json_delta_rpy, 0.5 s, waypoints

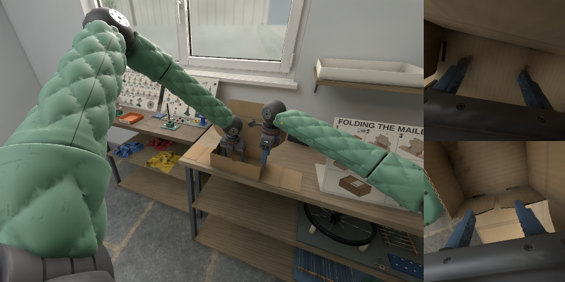R 795 249 848, -1 0 -100, 99 15 -1, 63. L 798 403 777, 25 4 -97, 16 -99 0, 79. Base. Camera 131 56 1326, 69 50 -52, 58 -81 0

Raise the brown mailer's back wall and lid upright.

{"right": {"position": {"x": 2.4, "y": -0.2, "z": -8.3}, "rotation": {"roll": -0.1, "pitch": 0.0, "yaw": 0.0}, "grip": 0.58}, "left": {"position": {"x": -5.6, "y": 21.5, "z": 86.7}, "rotation": {"roll": -0.3, "pitch": 1.0, "yaw": 0.4}, "grip": 0.36}}
